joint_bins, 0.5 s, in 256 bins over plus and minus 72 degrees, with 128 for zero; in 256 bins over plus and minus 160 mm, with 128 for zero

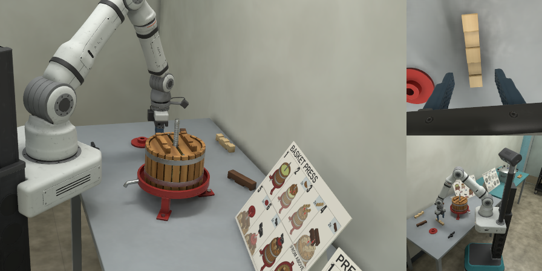R joints 1 42 113 0 25 43, 544 -12 828, 0 0 -100, -70 -71 0, 58. Torso joints 530. Base. Camera -878 -1115 1629, 77 50 -39, 57 -82 8

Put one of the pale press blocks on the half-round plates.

128 135 127 128 122 128 97 128 128 128 128
